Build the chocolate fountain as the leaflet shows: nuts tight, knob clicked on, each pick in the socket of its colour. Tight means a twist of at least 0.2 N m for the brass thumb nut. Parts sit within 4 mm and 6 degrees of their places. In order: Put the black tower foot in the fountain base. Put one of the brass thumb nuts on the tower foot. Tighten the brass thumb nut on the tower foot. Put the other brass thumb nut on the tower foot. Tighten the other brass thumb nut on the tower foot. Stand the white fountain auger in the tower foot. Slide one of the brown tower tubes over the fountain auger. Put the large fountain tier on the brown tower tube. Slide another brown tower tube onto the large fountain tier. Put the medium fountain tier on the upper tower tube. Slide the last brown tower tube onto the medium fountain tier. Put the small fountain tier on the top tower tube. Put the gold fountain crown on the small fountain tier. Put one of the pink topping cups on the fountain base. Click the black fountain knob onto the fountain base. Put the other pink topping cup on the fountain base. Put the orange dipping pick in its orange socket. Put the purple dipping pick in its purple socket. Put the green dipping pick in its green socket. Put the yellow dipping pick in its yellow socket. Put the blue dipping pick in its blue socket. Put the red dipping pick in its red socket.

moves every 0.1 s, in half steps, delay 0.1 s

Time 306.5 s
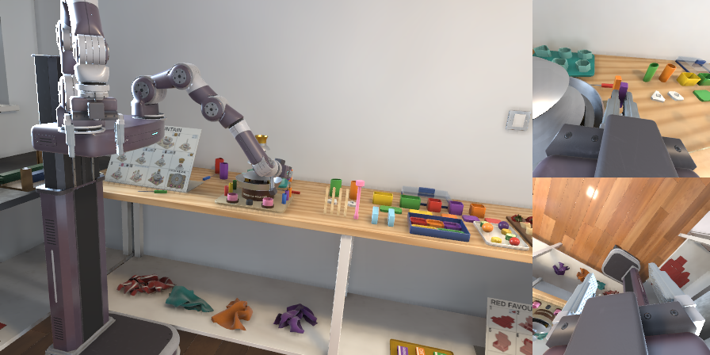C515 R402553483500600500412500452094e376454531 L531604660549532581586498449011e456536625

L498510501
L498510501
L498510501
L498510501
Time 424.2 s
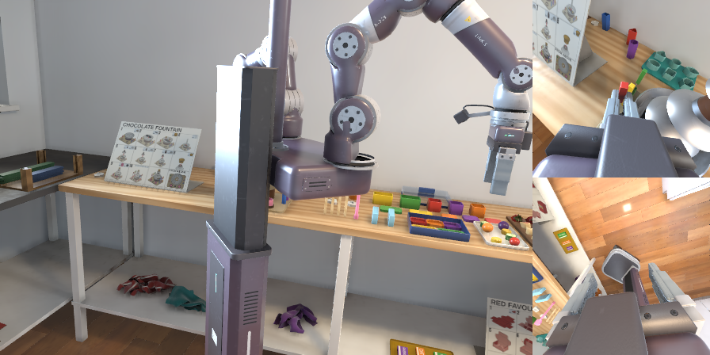C515 R625553455500600500463500407094e573456477 L466596664478550584597500525011e484499608

L500528500
L502530498
L502536498
L502540498
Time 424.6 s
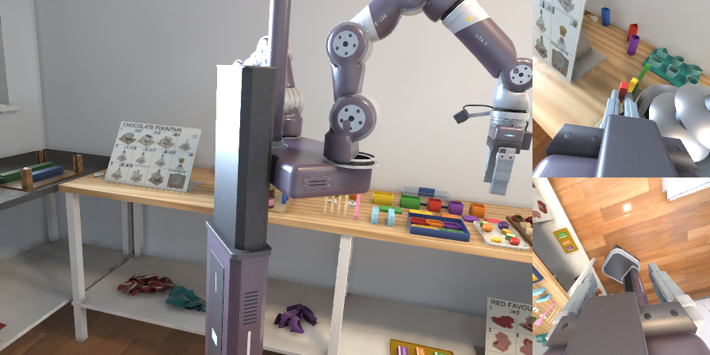C515 R624553455500600500463500407094e573456477 L466602665479550584597499525011e483505610

L502534498
L502524498
L502512498
hold
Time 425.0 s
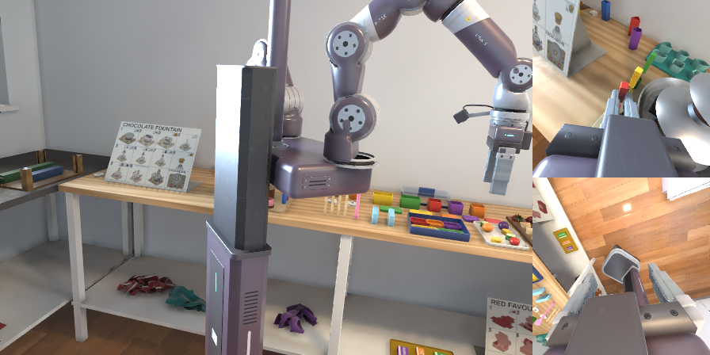C515 R624553455500600500463500407094e573456477 L466609665478550584597500525011e482512612

L502502498500500500500
hold
hold
L500500500500500500500
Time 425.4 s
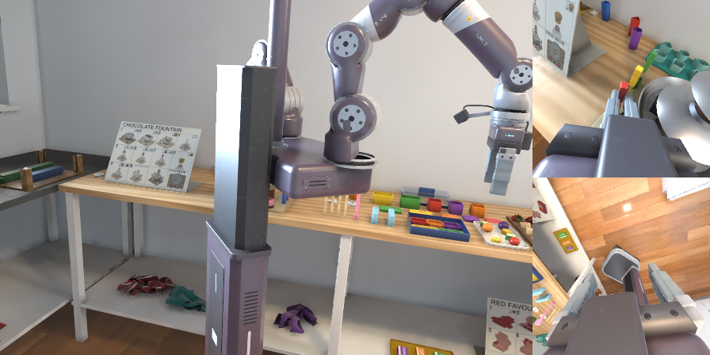C515 R624553455500600500463500407094e573456477 L466609664478549584597500525011e481512612

hold
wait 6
L500500500500500500513
hold
hold
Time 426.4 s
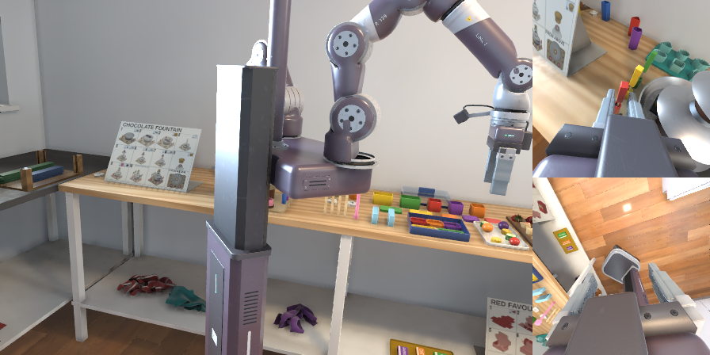C515 R624553455500600500463500407094e573456477 L466609664478549584597500525024e481513611

L502498500498500500500
hold
hold
hold
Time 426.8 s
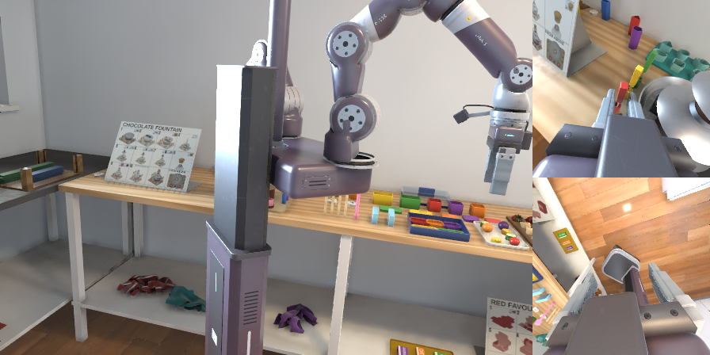C515 R624553455500600500463500407094e573456477 L466609665478550584597500525024e482512612

L502494492
L504488482
L508480472
Re500502500 L508470464e486472488
L498452462
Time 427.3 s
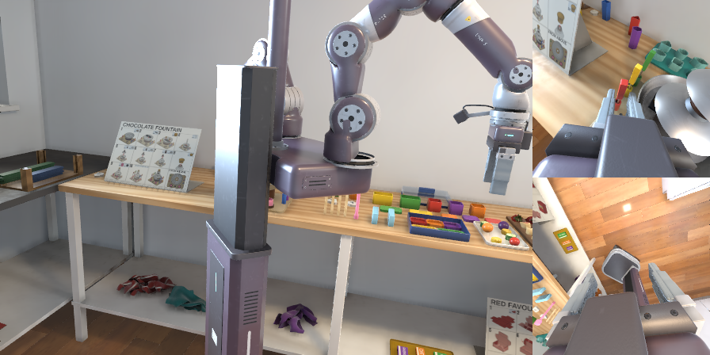C515 R624553455501600500463500407094e573456477 L467607661478550584597500525024e481510610

L486436466502500500526
L478424470
L474418474
L478430478
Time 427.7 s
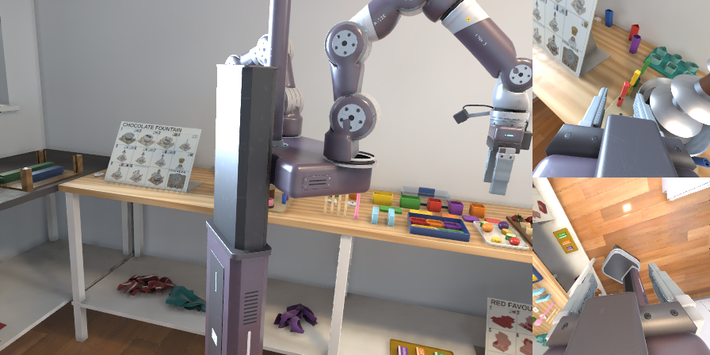C515 R624553455501600500463500407094e573456477 L466597654478550584597500525049e478498603

L484450484
L492474492
hold
hold
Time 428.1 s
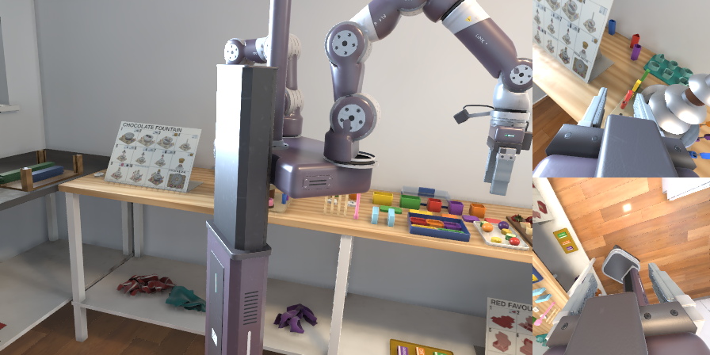C515 R624553455501600500463500407094e573456477 L462584650478550584597499525050e479487597

hold
hold
hold
hold
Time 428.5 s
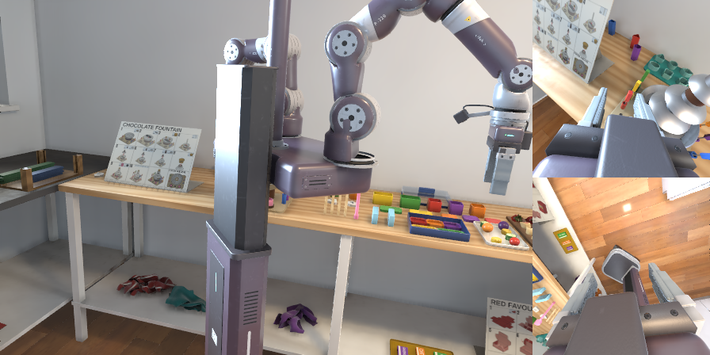C515 R624553455501600500463500407094e573456477 L462584650478549584597499525050e479487597

hold
hold
hold
hold
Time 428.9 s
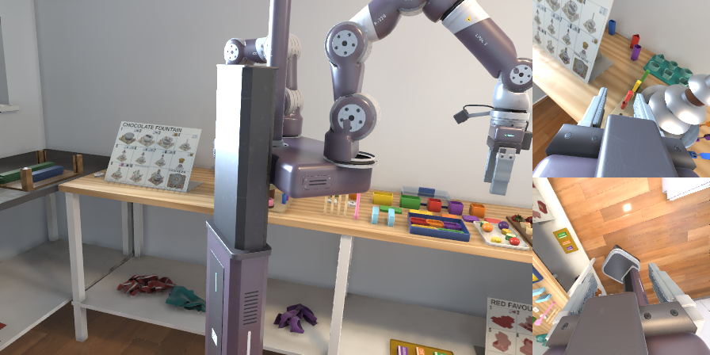C515 R624553455500600500463500407094e573456477 L462584650478549584597499525050e479487597

done
